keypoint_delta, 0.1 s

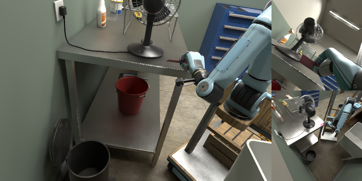R 261 345 741, -12 50 86, -7 -87 49, 0, tips 15 39 124, 21 53 126, 4 53 124, -12 50 122, -28 51 109. Camera 1300, 7 59 81, 99 -12 0

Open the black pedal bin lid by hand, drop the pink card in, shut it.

R499485493499500501499500501t501512496i500493497m500499499r500497498l500499500
